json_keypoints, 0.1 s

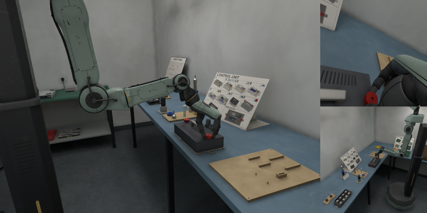R 546 -142 878, 0 0 -100, 74 -68 -1, 10, tips 17 36 148, 23 76 150, 8 54 76, -14 52 67. Base. Camera -56 -763 1255, 48 83 -27, 86 -51 -5
{"arm": {"points": [546.3, -142.2, 997.6, 535.0, -131.7, 877.7, 556.8, -151.7, 877.5], "thumb": [17.0, 36.5, 148.0], "index": [23.0, 76.4, 149.8], "middle": [8.3, 53.9, 76.0], "ring": [-14.2, 52.0, 67.4]}, "base": [0.0, 0.0, 0.000]}

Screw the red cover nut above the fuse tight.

{"arm": {"points": [547.0, -141.6, 998.5, 540.9, -133.0, 878.6, 552.4, -149.4, 878.5], "thumb": [31.0, 65.5, 137.0], "index": [25.0, 49.4, 139.8], "middle": [8.3, 53.2, 76.7], "ring": [-14.3, 52.1, 67.4]}, "base": [0.1, 0.0, 0.000]}
